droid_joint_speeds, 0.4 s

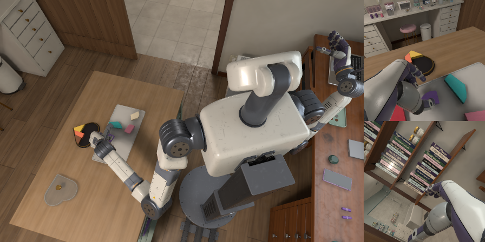R joints -5 15 75 137 77 -67 65, 346 -492 468, 87 48 9, 48 -88 3, 96, tips 15 -12 123, 21 106 124, 4 106 125, -13 107 122, -28 104 102. L joints -28 18 41 107 37 -50 34, 354 542 53, 41 -27 -87, -55 -84 0, 27, tips 15 -18 125, 15 -76 125, 6 -43 74, -10 -40 66, -21 -39 60. Torso joints 852. Base. Camera -196 283 1164, 43 -12 -90, -26 -97 1

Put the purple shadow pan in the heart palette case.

[0.00, 0.00, 0.01, -0.01, 0.01, 0.00, -0.01, 0.00, 0.000, 0.000, 0.000, 0.000, 0.000, 0.000, 0.000, 0.000, 0.000, 0.000, 0.000, 0.000, 0.000, 0.000, 0.000, -0.06, -0.03, -0.01, -0.03, 0.13, 0.11, -0.09, 0.72, 0.000, 0.000, 0.000, 0.000, 0.000, 0.000, 0.000, 0.000, 0.000, 0.000, 0.000, 0.000, 0.000, 0.000, 0.000, 0.000, 0.000, 0.000, 0.000]
